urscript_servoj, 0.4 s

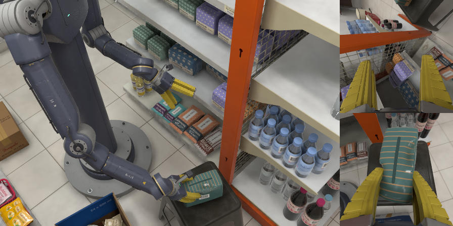R joints 19 24 -28 42 -104 39 -79, 587 -329 47, 49 41 -77, 54 -83 -10, 60. L joints -5 -2 -34 102 135 62 109, 497 -7 248, 76 -10 -64, -64 0 -77, 110. Camera 718 -998 1509, -17 58 -80, 98 21 -6
servoj([0.3333, 0.4169, -0.4865, 0.7393, -1.8172, 0.6790, -1.3710]) # right
rq_move(116) # right
servoj([-0.0909, -0.0311, -0.5851, 1.7783, 2.3545, 1.0904, 1.9107]) # left
rq_move(0) # left

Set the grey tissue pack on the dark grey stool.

servoj([0.3330, 0.4165, -0.4845, 0.7377, -1.8131, 0.6798, -1.3775]) # right
rq_move(23) # right
